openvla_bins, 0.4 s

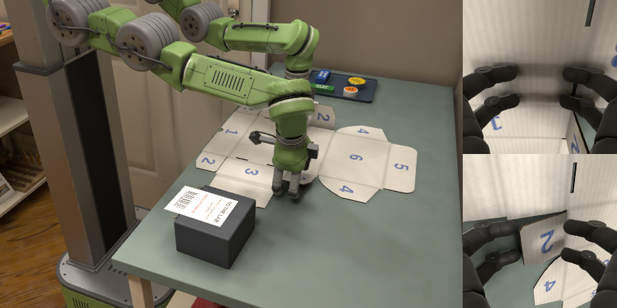R 139 57 973, 14 60 79, 35 -78 53, 49, tips 19 -32 131, 18 33 131, -18 32 131, -18 -32 131. L 164 -60 1171, 1 84 55, 38 -51 77, 46, tips 18 31 130, 18 -32 130, -18 -31 131, -18 32 130. Base. Camera 597, 0 -83 -55

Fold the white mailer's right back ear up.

135 110 136 133 129 127 98 128 128 128 128 128 128 128 128 128 128 128 128 128 128 128 128 128 128 113 128 129 128 128 127 128 128 127 128 128 128 128 128 128 128
